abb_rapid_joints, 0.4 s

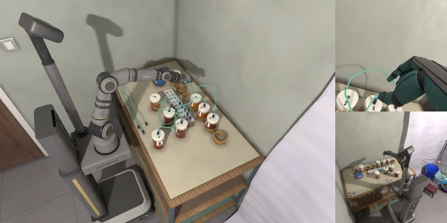R joints -39 18 -36 92 0 15 36, 635 82 348, 40 22 -89, 88 -35 31, 14, tips 13 21 104, 13 58 105, 6 37 62. Torso joints 566. Base. Camera 72 -795 1187, 30 62 -73, 90 -43 0
MoveAbsJ [-38.6,18.2,-35.5,92.3,-0.1,14.9,35.8], vmax, fine, tool0;
g_MoveTo 14.3;
Set_thumb [12.7,20.7,104.3];
Set_index [13.2,58.5,105.1];
Set_middle [5.5,36.6,62.2];
Set_torso [566.1];
Set_base [0.0,0.0,0.0];

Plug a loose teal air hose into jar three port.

MoveAbsJ [-77.7,24.0,-67.8,96.9,-25.8,21.7,58.2], vmax, fine, tool0;
g_MoveTo 14.0;
Set_thumb [12.3,20.2,104.5];
Set_index [13.2,58.4,105.1];
Set_middle [5.5,35.9,61.6];
Set_base [0.0,-0.2,0.0];
